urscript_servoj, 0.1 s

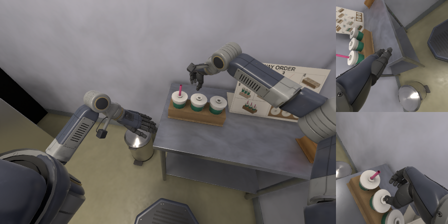R joints 17 88 -81 68 69 -60 23, 642 -3 236, 6 1 -100, 86 50 6, 37, tips 15 21 124, 21 73 126, 4 73 125, -13 73 122, -28 73 110. L joints 76 47 -77 109 67 -90 -56, 404 251 101, 11 22 -97, -25 95 18, 29, tips 56 -104 74, 27 -143 97, 5 -153 101, -18 -145 97, -40 -123 85. Torso joints 590. Base. Camera 109 17 647, 63 14 -77, 21 -98 0
servoj([0.2972, 1.5377, -1.4147, 1.1809, 1.2002, -1.0491, 0.4008]) # right
rq_move(157) # right
set_thumb([0.015, 0.021, 0.124]) # right
set_index([0.021, 0.073, 0.126]) # right
set_middle([0.004, 0.073, 0.125]) # right
set_ring([-0.013, 0.073, 0.122]) # right
set_little([-0.028, 0.073, 0.110]) # right
servoj([1.3265, 0.8146, -1.3458, 1.9054, 1.1680, -1.5706, -0.9729]) # left
rq_move(177) # left
set_thumb([0.056, -0.104, 0.074]) # left
set_index([0.027, -0.143, 0.097]) # left
set_middle([0.005, -0.153, 0.101]) # left
set_ring([-0.018, -0.145, 0.097]) # left
set_little([-0.040, -0.123, 0.085]) # left
set_torso([0.590])
set_base([0.000, 0.000, 0.0000])

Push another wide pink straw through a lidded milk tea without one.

servoj([0.4425, 1.5242, -1.4042, 1.2980, 1.1818, -1.0838, 0.4381]) # right
rq_move(154) # right
set_thumb([0.015, 0.020, 0.125]) # right
set_index([0.021, 0.073, 0.125]) # right
set_ring([-0.013, 0.074, 0.122]) # right
set_little([-0.027, 0.076, 0.109]) # right
servoj([1.3275, 0.8142, -1.3464, 1.9049, 1.1678, -1.5702, -0.9745]) # left
set_index([0.027, -0.143, 0.098]) # left
set_middle([0.005, -0.153, 0.102]) # left
set_ring([-0.017, -0.145, 0.097]) # left
